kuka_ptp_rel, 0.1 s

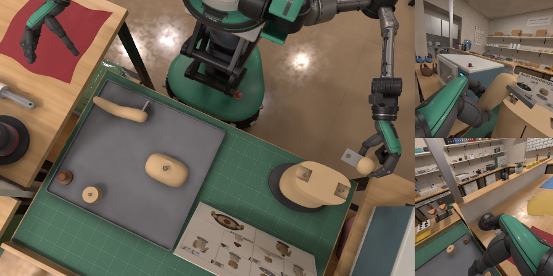R joints 131 85 -81 129 70 -84 114, 499 -297 360, 60 43 -67, 57 -82 -1, 96, tips 15 -12 123, 21 106 124, 4 106 125, -13 107 122, -28 104 102. L joints 112 134 -86 125 65 -34 77, 400 586 261, 78 -16 -60, -41 -86 -30, 30, tips 15 -24 124, 23 -69 125, 6 -68 125, -10 -42 56, -22 -41 51. Torso joints 180. Base. Camera 683 234 1187, -18 -8 -98, -42 91 0

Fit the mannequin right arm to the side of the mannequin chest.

R: PTP_REL {A1 -0.04, A2 0.10, A3 -0.02, A4 0.12, A5 -0.03, A6 0.04, A7 0.03}
L: PTP_REL {A1 5.83, A2 -1.81, A3 -6.66, A4 -1.99, A5 -8.84, A6 1.41, A7 7.35}
L: GRIP(15.7)
